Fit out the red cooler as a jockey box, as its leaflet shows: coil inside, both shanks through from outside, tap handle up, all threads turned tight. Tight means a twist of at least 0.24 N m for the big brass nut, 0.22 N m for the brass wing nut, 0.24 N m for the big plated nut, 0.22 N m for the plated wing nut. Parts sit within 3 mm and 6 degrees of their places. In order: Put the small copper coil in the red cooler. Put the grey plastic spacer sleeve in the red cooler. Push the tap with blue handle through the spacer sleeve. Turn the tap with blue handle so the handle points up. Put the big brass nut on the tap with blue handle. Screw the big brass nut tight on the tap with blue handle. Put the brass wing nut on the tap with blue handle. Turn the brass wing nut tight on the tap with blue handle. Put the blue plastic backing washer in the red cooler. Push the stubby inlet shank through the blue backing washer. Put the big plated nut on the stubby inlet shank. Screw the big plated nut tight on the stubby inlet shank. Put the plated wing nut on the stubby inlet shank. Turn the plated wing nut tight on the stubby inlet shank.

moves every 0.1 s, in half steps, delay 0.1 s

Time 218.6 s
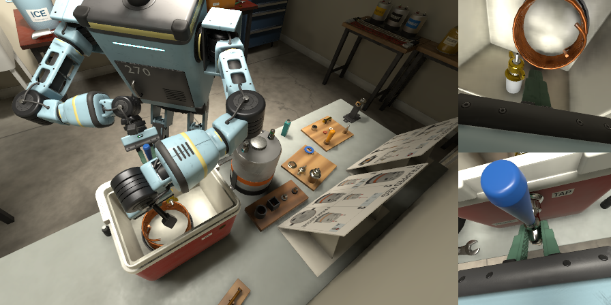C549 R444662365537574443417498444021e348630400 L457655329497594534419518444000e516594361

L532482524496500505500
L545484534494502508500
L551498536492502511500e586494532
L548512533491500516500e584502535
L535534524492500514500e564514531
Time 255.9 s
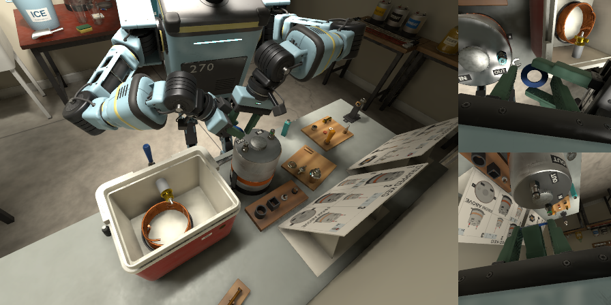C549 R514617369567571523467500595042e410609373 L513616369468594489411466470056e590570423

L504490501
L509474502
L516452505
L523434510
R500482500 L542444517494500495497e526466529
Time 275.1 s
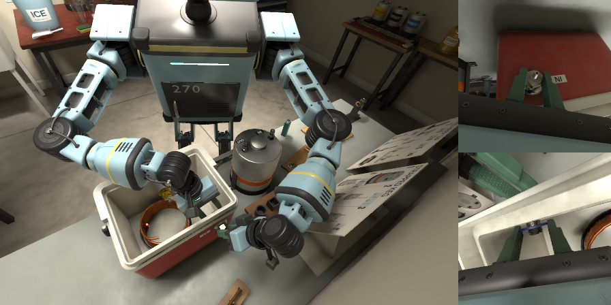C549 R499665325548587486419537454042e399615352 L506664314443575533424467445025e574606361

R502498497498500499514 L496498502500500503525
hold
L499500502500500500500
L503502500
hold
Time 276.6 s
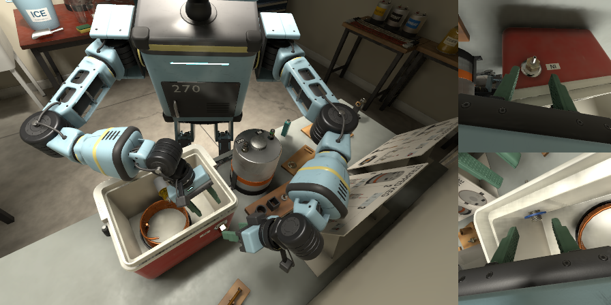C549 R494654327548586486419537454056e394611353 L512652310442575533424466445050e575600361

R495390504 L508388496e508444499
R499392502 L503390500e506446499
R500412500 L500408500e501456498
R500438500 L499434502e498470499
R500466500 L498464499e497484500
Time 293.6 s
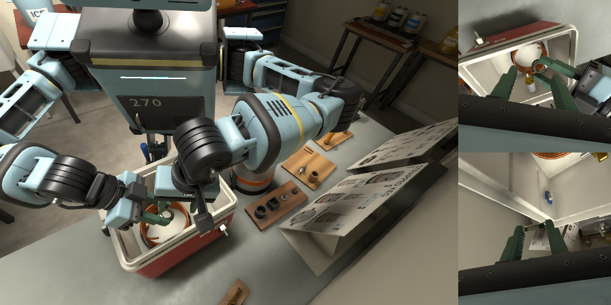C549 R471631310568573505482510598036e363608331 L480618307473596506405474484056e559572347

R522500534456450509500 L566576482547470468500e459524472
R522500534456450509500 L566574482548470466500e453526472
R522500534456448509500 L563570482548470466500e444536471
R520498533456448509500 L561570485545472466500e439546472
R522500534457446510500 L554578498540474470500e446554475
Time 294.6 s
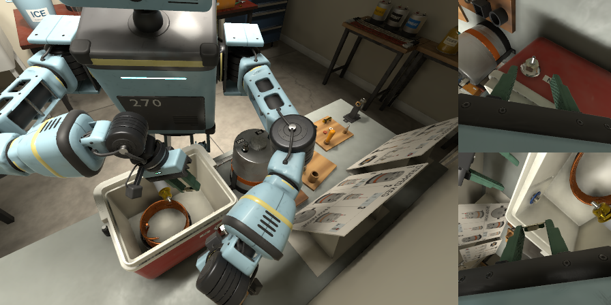C549 R484631329549587499413549509036e380597325 L505655306501579562422540451056e541592337

R520500533465442514500
R520500530465444514500
R516498525472456511500 L500500500
R513498520480468507500
R507500510489482504500
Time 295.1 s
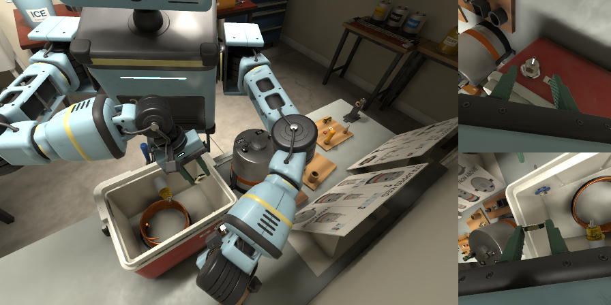C549 R489631337541591493418534454036e391589324 L505655307501579561422539451056e542592337

hold
hold
hold
R502526501
R503556502500502500500e504524501
R506582502
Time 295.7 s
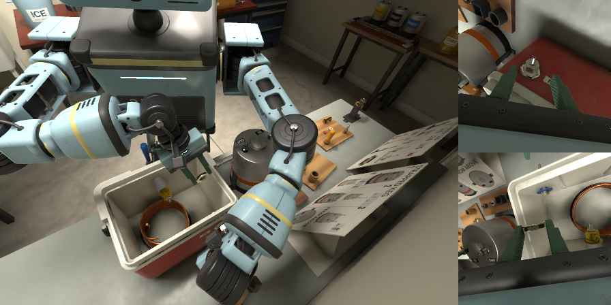C549 R490633337540591493420531449036e393589324 L505655307501579561422539451056e542592337

R506596502498502499500
R503600502
R500590500
R500570497e501536506
R500550497e501522506
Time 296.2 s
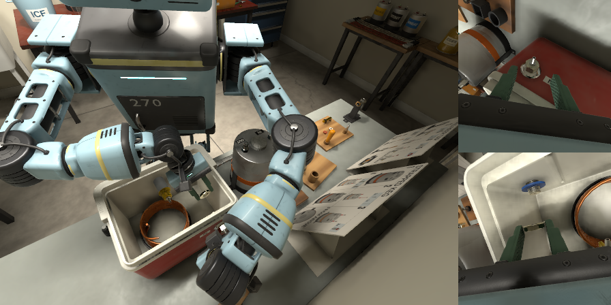C549 R491657338540591492419531450036e394603326 L505655307501579561422539451056e542592337

R500526500
hold
hold
hold
hold
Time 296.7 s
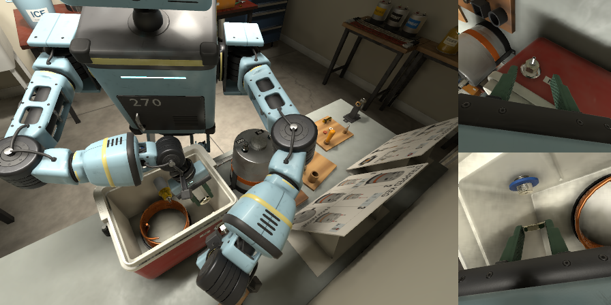C549 R491664338540591492419531450036e394606326 L505655307501579561422539451056e542592337

hold
R500500500 L503504502494500511490
L505508506486500522500
L507512510476498535500
L509512514470496543500
L511510516467496548500e603508562
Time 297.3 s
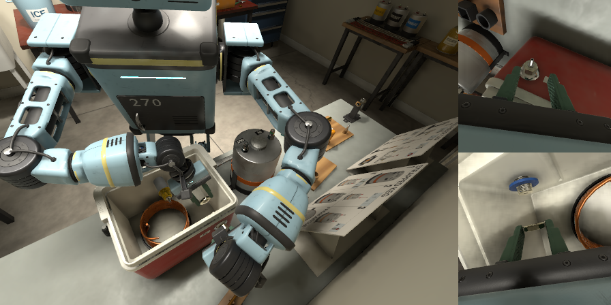C549 R491664338540591492419531450036e394606326 L506656308489584553418522448046e553592342

L509510514467498550500
L506512515467498550500
L505514516469496544500
L496520515480498530500
L487526510492500514500
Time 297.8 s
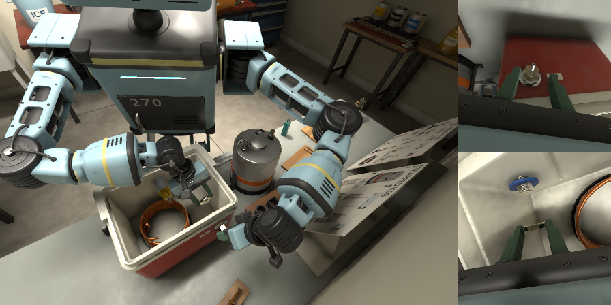C549 R491664338540591492419531450036e394606326 L508660312450583526421469447046e577598360

L482524507
L486518505499500502460
L493510502500500500460
L499502502500500500460
L500500500500500500469
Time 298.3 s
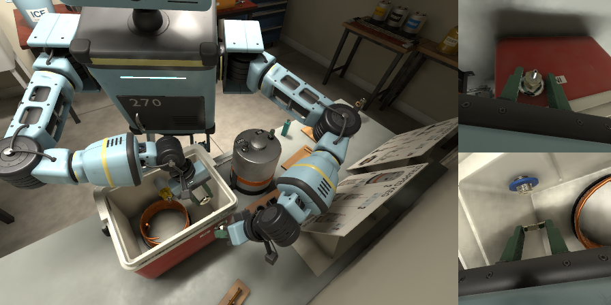C549 R491664338540591492419531450036e394606326 L505665314445580523423462448031e578602362

hold
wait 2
L499500502502500501500
L498500503
L496500502502500501500
hold
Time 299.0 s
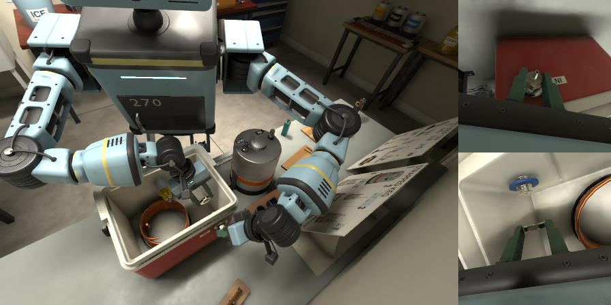C549 R491664338540591492419531450036e394606326 L505665314445580523424462448025e578602362

hold
R506498489497502498500
R512496477494502495500
R520494467490504493500
R523492462489504492500
R520496470492502494500
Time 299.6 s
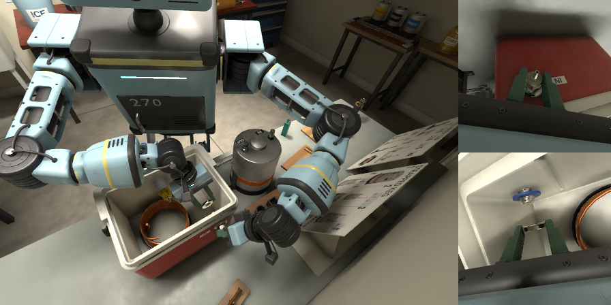C549 R493664334542590487419531450036e395607326 L505665314445580524424462448025e578602362

R513502482
R507504490498502499500
R505504494
R504502495
R502502497
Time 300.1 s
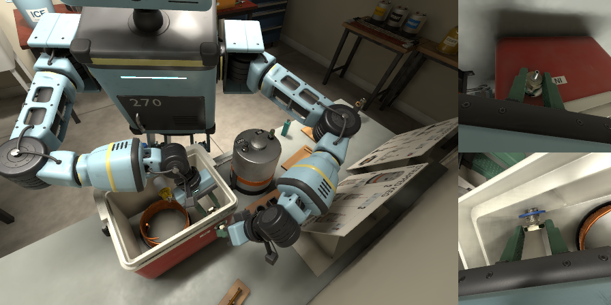C549 R497664329544588483419531451036e397607327 L505665314445580524424462448025e578602362

R502502497
R502502497
hold
R504502498
hold
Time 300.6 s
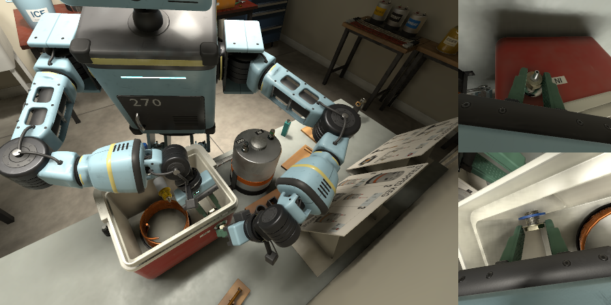C549 R497664328544588483419531451036e397608327 L505665314445580523423462448025e578602362

R502502497
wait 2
R504502498506500489500 L496498502491500518500e514506518
R504502498513500480500 L496498499479500534500
R504502498516500475500e459526504 L494498501474498541500
R506500499516500475500 L494498501474498541500
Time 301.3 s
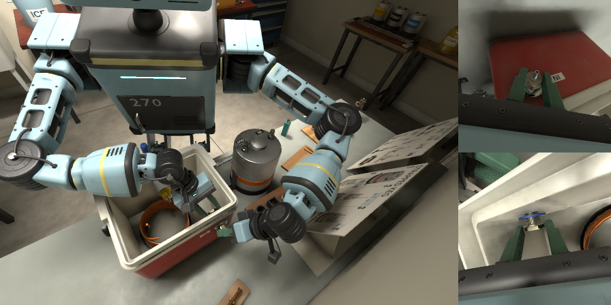C549 R497664328552584488422542453036e394610327 L505665313433572515431446452025e581604366

R504500501516500475500 L493498502476498542500
R506500499515502476500 L493498502476498539500
R506500499509502484500 L494500501484500525500
hold
R506500499500500497500 L496500502
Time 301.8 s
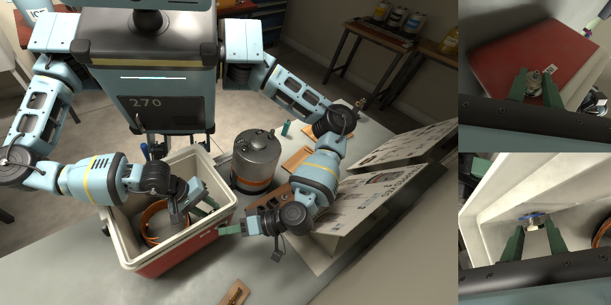C549 R497664328566575496430560460036e385617329 L505664313414551503451420464025e586613377

hold
R504500501
R503500502
R502500504
R501500506
R500500507
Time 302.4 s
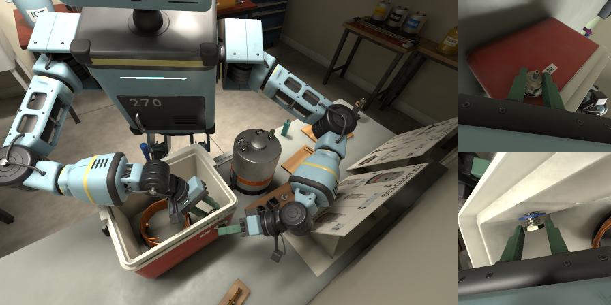C549 R497664328567575496431560460036e384617329 L505664313414552503451420464025e586613377

hold
hold
R501500506501498498514
hold
hold
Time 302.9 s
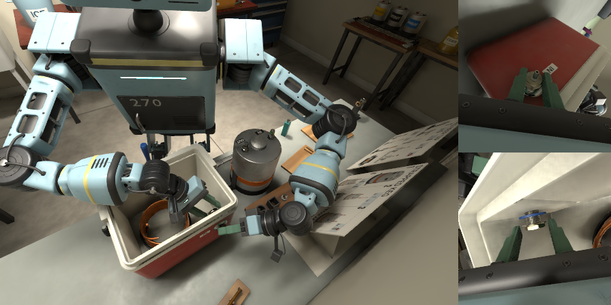C549 R497664328567574496431560460050e384617330 L505664313414551503451420464025e586613377

hold
R499502502499500504500 L499502502507500490500
R498502503494498511500 L500502500520502470500
R498500503490498517500 L500502500532504454500
R497500500487498520500 L502502501539504444500
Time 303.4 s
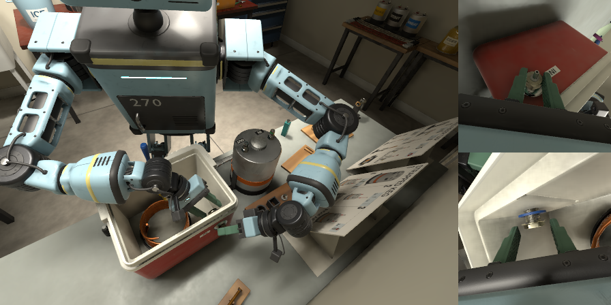C549 R497664329563577495429556457050e385616329 L505664313423563509440432457025e585610374

R497500500487498520500 L502502501540502440500e452454424
R496500502487498520500 L503500502539502437500
R495500504487498520500 L504500501539502437500
R496500502487498520500 L504500501539504437500
R498500503487498520500e539468494 L504498501541504438500e399474422
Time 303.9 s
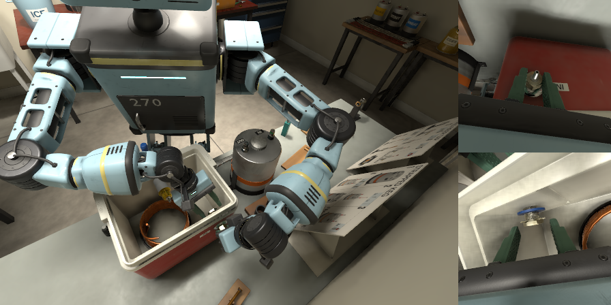C549 R496664330548587487421536451050e394610327 L506665314466586539417492445025e571600355

R496500502486498522500 L504496501542502437500
R497500500490498517500 L503494500534502448500
R499500502494500511500 L500496500518502469500
L500496500508500486500
R500500503499500502500 L500496500504500495500
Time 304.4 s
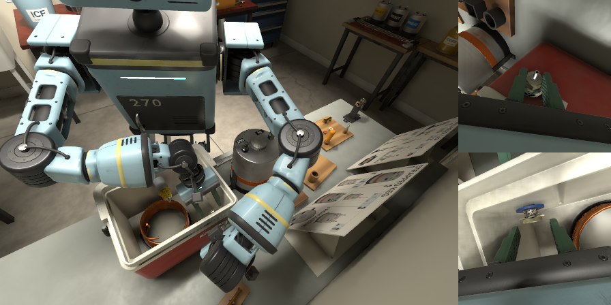C549 R496664330535591479417519447050e402604326 L506665314504578562423543452025e547597339

R500502500
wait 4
R499500502 L498494499
hold
hold
hold
R502500501507500490470 L497496500488498523500
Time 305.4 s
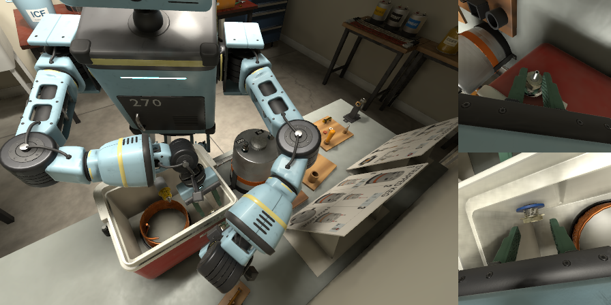C549 R496665330534591479417519447050e403603326 L506665314505578563424544452025e546597339

R502498501513500480500 L496498499471498548500
R502498501518502473500 L496498499463496562500e609502561
R503500500519502472500 L496498499460496567500
R503500500520502470500 L494498498457496570500
R503498500520500470500 L494498498457498570500
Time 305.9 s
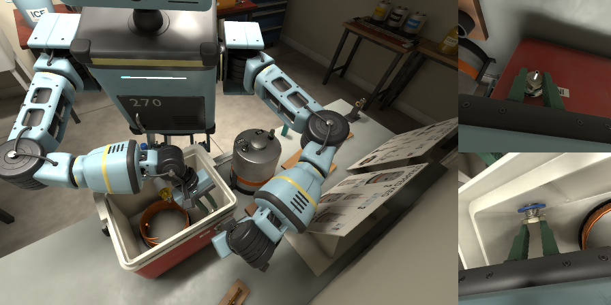C549 R496664330550586489422539451020e393610327 L505665314470586540417497445025e567598351

R503498500520500470500 L494496501457498570500e571540588
R503500500519502472500e460530513 L494496501458496566500
R502498497513502480500 L497496500470496547500
R502498497506502489500 L497498500485498526500
hold
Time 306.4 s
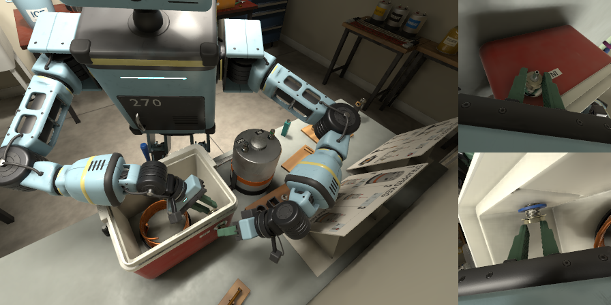C549 R497664330570572502435565461020e382618330 L505664313424565509439434456025e584608372

L498498503
hold
hold
R500500497493500510525 L499500504516502479500
R500502497486500519500 L499500504532504457500
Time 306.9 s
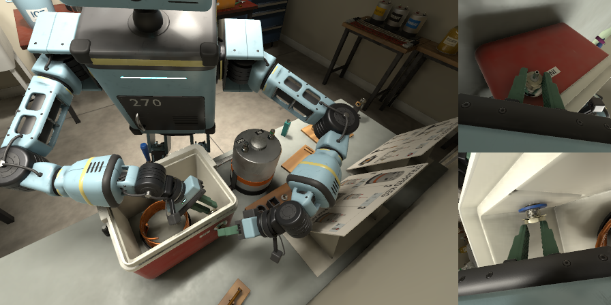C549 R497664330571571502435566461020e381619330 L505664313423563508440432457025e585609373

R500502497482498527500 L501502506542504441500
R498502496480498530500 L501500506546504435500e434454411
R498500499479498532500 L505500504547504430500
R497500498479500532500 L506498502545504429500
R497498498480500530500 L506496502545504429500e385476417
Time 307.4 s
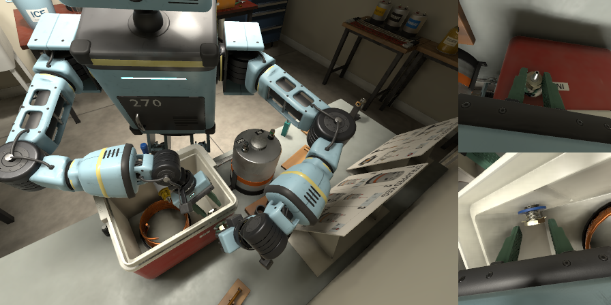C549 R497664330551586490422540451045e392611327 L505665314467586540417494445025e571599354

R498500499481498528500 L506496502543504432500
R498500499486498519500 L503494502530502453500
R499500502493500510500 L502494501516500475500
L500494500507500490500
R502500501499500502500
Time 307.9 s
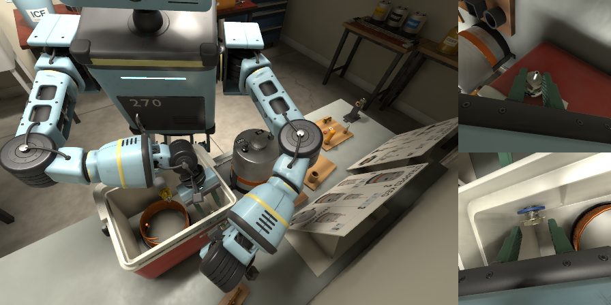C549 R496664329535591479418519447045e402604327 L506665314504578563424543452025e547597339

L500494500503500500500
R500500500
R500500500501500498475 L500496500500500503500
R500500500507500490500 L497498500488500523500
R500500503514502481500 L497498500474498545500e583492539
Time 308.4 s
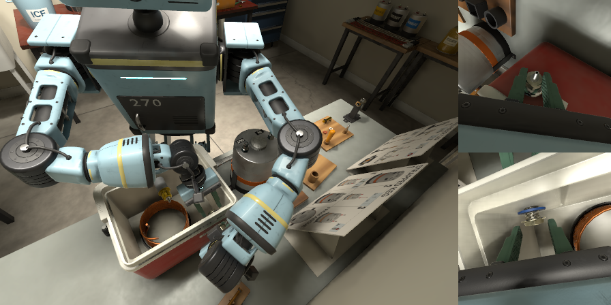C549 R496664329536591480418520447036e403604327 L506665314503579562423541451025e547597339

R502500504518502473500 L496500499463496560500
R503500502519502472500e450530503 L496500499460496567500
R505500504520502470500 L494498498459496569500
R505500504520502470500 L494498498457496570500
R506500505520500470490 L494496498457496570500e572540591
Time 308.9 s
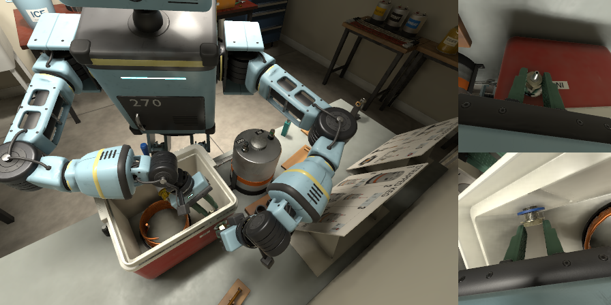C549 R496664329557582493426548454028e390612327 L505665314453583530419474447025e572600356

R506500505520500473500 L496496499459494564500
R505500504514502481500 L496496499471496546500
R506502502507502490500 L497498500485498524500
L497498500494498511500
R505500504501500498500
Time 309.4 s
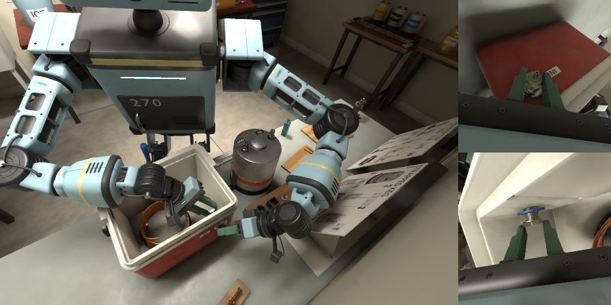C549 R496664329571571501435565461028e381619330 L505664313422562509440431458025e584609373

hold
hold
R503502502494500508517 L499500502517500478500
R503502502487500520500 L500500503532500454500e472458444
R502504501482498527500 L500502503541500438500
R498502499481498528500 L503500502545502434500
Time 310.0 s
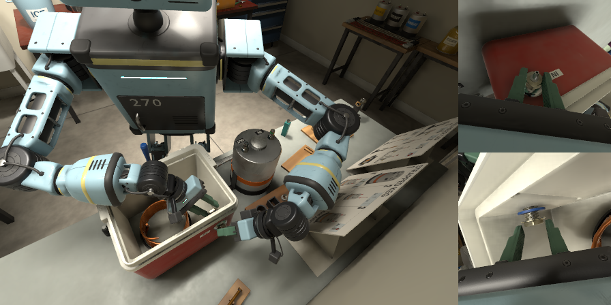C549 R497664330566575498431559458043e384617329 L505664313432572516431445453025e582606368

R497502498480498530500 L505500504547504430500
R497500498480498530500 L505498504545504429500e399464407
R497498498480500530500e554456491 L506496502547504428500
R496498499481500528500 L506494502544504431500
R497498500487498520500 L504494501530502450500
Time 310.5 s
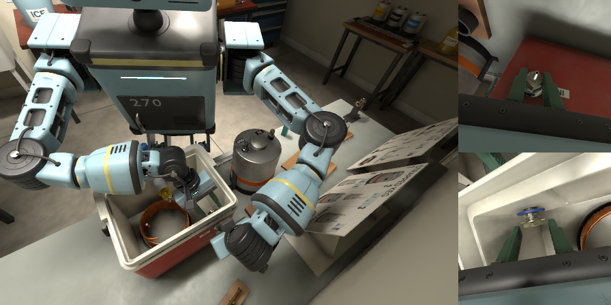C549 R496665329543589485420531449045e397607327 L506665314484584551417516447025e559597345

R500500500496500509475 L503494500512500477500
R502500501504500495500 L500496500492498511500
R502500501512500481500 L498498499476498539500
R502500501518502473500 L497498498464496558500e601500558
R502500501519502472500 L497498498459496564500
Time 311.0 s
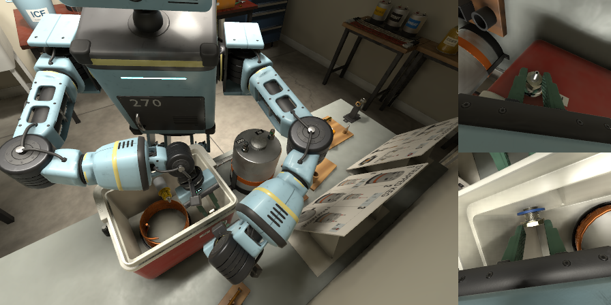C549 R496665329541590483419527448032e399606326 L506665314491584554418525448025e556597343

R503500502519502472500 L496498499457496568500
R503500502522502471500 L494498498459496569500
R505498504522502471500 L494496498459496569500e570542587
R505498504519504472500 L494496498459496564500
R503498502513504480500e476520509 L496496499471496546500
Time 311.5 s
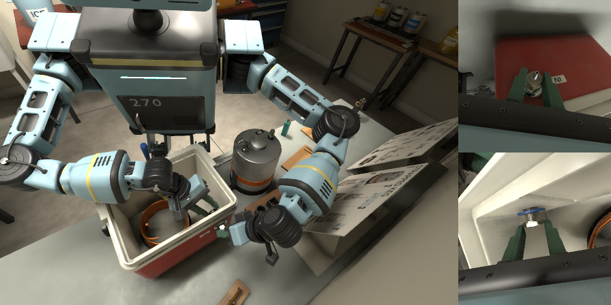C549 R497665329564577498430557457032e385616329 L505665313437575520427453450025e580605365

R503500502506502492513 L497498500487496520500
R502500501497500508500 L499498502507500488500
R498502499488500519500 L500500503526502459500
R497502498484500525500 L500500503539504442500e453452422
R496502499481500528500 L503500502546504435500
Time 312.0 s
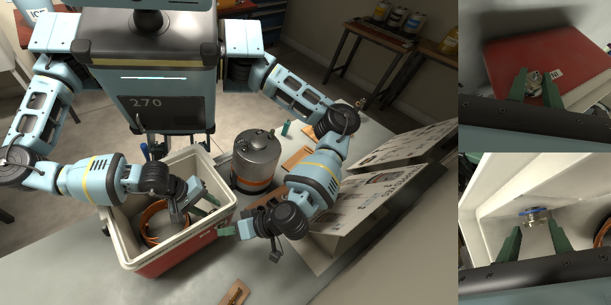C549 R497664330566575499432560458045e384616329 L505664313432572515431445452025e582606368

R497500500480498530500 L505498504547504430500
R497500498480498530500 L505498504547502430500
R497500498479500532500 L506496502545502429500e383474413
R496500499480500530500 L504494501543504432500
R497500500487498520500 L503494500532502451500
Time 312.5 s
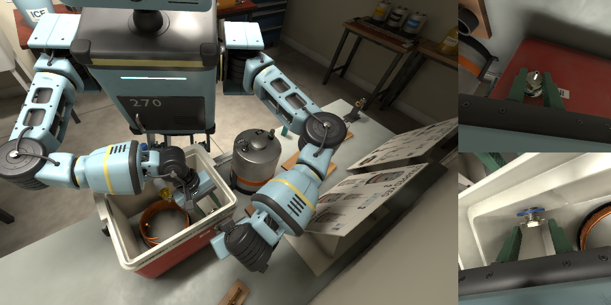C549 R496665329543589485419530449045e397607327 L506665314484585551417517447025e559597345

R500502500496500509475 L502494501515500476500
R502498501505500494500 L500496500493498512500
R502498501512500481500 L498498499474498541500
R502500501516502475500 L497498498464496558500e603502559
R503500502519502472500 L496498499458496566500
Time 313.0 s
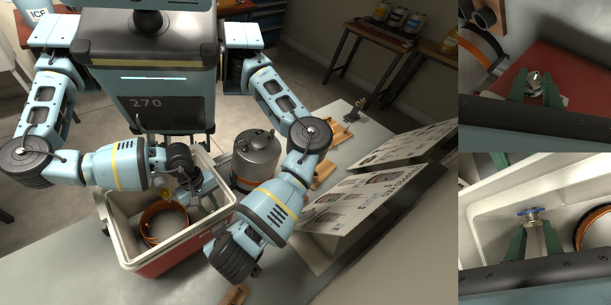C549 R496665329541590483419527448028e399607327 L506665314491583554418525448025e556597343

R503498502520502470500e451532506 L496498499456496569500
R505498504520502470490 L496498499459496569500
R505498504520502470500 L494496498459498569500e568540586
R505498504518502473500 L494496498459496564500
R503498502514502481500 L496496499471496546500
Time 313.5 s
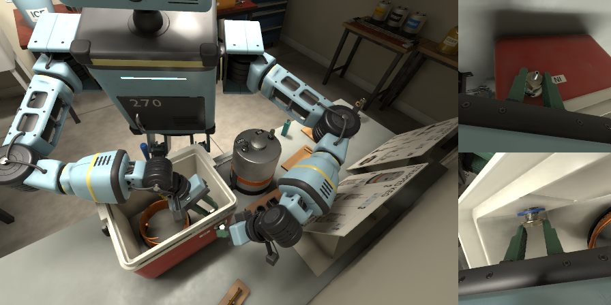C549 R497665329562578496429554456028e385616329 L505665313442578523425459449025e580604365

R503498502506502492517 L497498500487498520500
R502500501496500505500 L499498502507500488500
R500502500488500519500 L500500503526502459500
R498502499482500527500 L500500503542504441500e453452422
R496502499481500528500 L503500502546502435500
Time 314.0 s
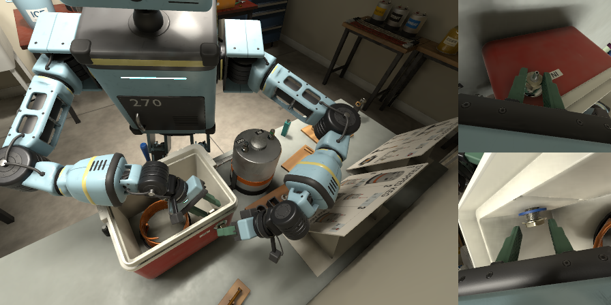C549 R497664329566575499431560458045e384617329 L505664313432572515431445453025e582606368

R496502499480498530500 L505498504547502430500
R496500499480498530500 L505498504545504429500e398466409
R497500498480500530500 L506496502545504429500
R497500498481500528500e552460497 L504494501545502434500
R497500500487498520500 L503492500530502453500
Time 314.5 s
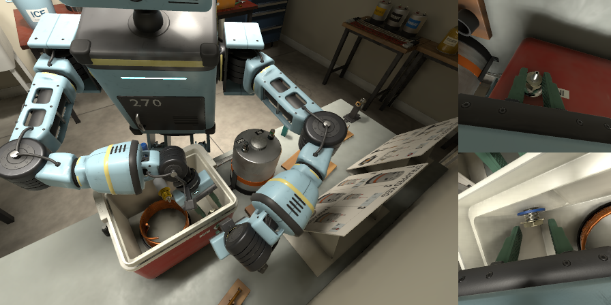C549 R497665329543589484419530449045e397608327 L506665314485585551417517447025e559597345

R500500500493500510500 L503492500515502474500
R500500500496500505500 L503494500508500489500
hold
L500494500
hold
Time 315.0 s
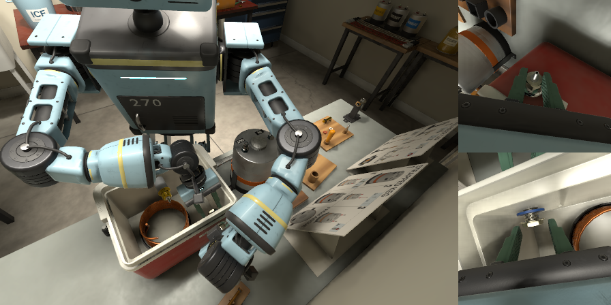C549 R496665329534592479417518447045e403603327 L506665314504578563424543452025e546597339

R500500503502500497475 L500494500500500503500
R500500503507500490500 L500496500488498523500
R502500501513502480500 L498498499474498545500e583492539
R503500502518502473500 L497498498463498560500
R503498502519502472500 L496498499460496567500
